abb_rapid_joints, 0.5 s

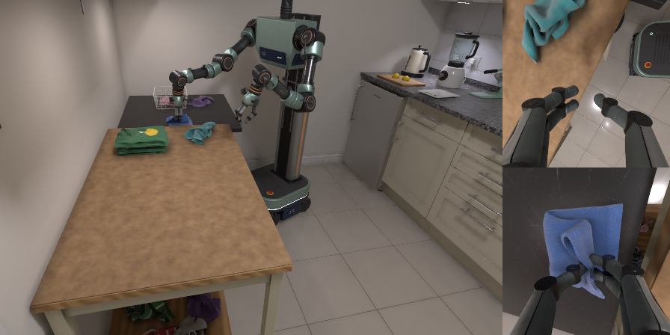R joints 53 -10 32 -19 -90 -62, 647 -186 15, -3 -23 -97, 32 92 -22, 0, tips 0 -5 145, 12 12 146, -12 12 146. L joints 18 19 110 35 -112 12, 511 261 119, 20 -24 -95, -98 1 -21, 22, tips 0 20 146, 12 -19 147, -12 -19 147. Torso joints 691. Base. Camera 1315 1326 632, -55 -67 -50, -79 61 5
T_ROB_R: MoveAbsJ [53.2,-9.9,32.5,-18.7,-89.5,-62.3], vmax, fine, tool0;
T_ROB_R: g_MoveTo 0.0;
T_ROB_R: Set_thumb [0.0,-4.9,145.2];
T_ROB_R: Set_index [11.5,12.0,145.9];
T_ROB_R: Set_middle [-11.5,12.1,145.5];
T_ROB_L: MoveAbsJ [17.6,18.8,109.6,35.2,-111.6,12.1], vmax, fine, tool0;
T_ROB_L: g_MoveTo 21.8;
T_ROB_L: Set_thumb [0.0,20.0,145.6];
T_ROB_L: Set_index [11.5,-19.3,146.7];
T_ROB_L: Set_middle [-11.5,-18.5,146.6];
Set_torso [691.4];
Set_base [0.0,0.0,0.0];

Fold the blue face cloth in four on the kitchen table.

T_ROB_R: MoveAbsJ [49.6,-10.3,36.1,-16.9,-88.7,-62.4], vmax, fine, tool0;
T_ROB_R: Set_thumb [0.0,21.0,127.9];
T_ROB_R: Set_index [11.5,-9.1,135.9];
T_ROB_R: Set_middle [-11.5,-7.4,136.9];
T_ROB_L: Set_thumb [0.0,20.3,145.6];
T_ROB_L: Set_index [11.5,-19.2,146.8];
T_ROB_L: Set_middle [-11.5,-19.2,147.1];
